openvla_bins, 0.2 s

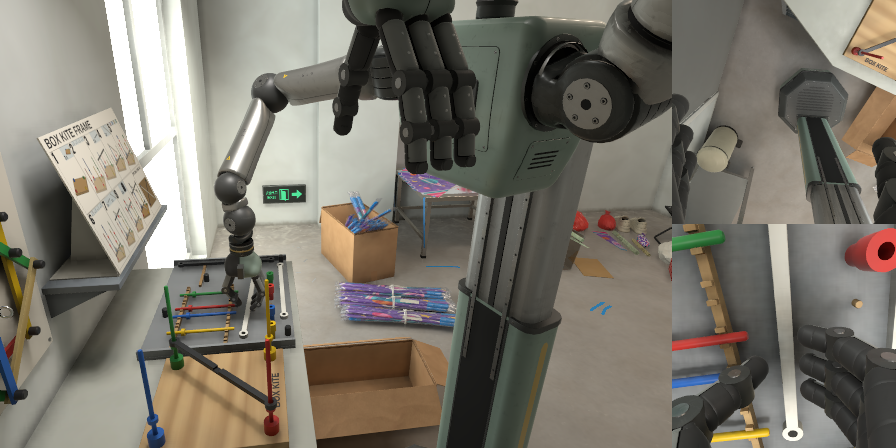R -237 202 1132, -2 91 41, 100 -2 9, 22, tips 0 -21 145, 23 19 146, 0 19 147, -23 19 146. L 43 -80 375, -2 93 38, -47 -34 81, 126, tips 0 76 145, 23 -74 147, 0 -74 147, -23 -74 147. Base. Camera 670, 2 -93 -38

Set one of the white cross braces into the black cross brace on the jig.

129 138 133 126 130 129 44 128 128 128 128 128 128 128 128 128 128 128 128 128 128 128 128 128 128 255 128 128 128 128 128 128 128 128 128 128 128 128 128 128 128
